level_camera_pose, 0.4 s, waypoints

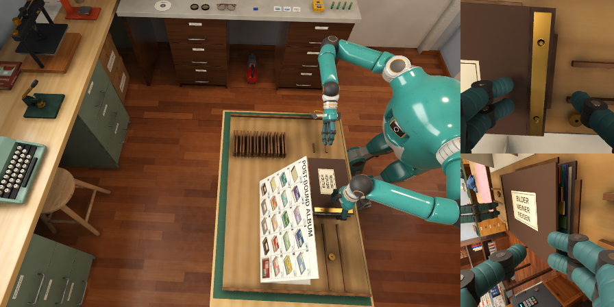R 449 1090 652, -2 51 -86, 3 86 51, 20, tips 0 -19 145, 12 18 147, -12 18 146. L 436 1108 355, -1 100 0, -4 0 -100, 55, tips 0 42 146, 12 -31 147, -12 -30 147. Base. Camera 2002, 0 88 48, 100 0 0
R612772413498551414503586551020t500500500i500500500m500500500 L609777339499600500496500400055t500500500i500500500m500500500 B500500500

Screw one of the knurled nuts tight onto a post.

Rt500501500 L609777339499600500496500400031t500482500i500508500m500507500
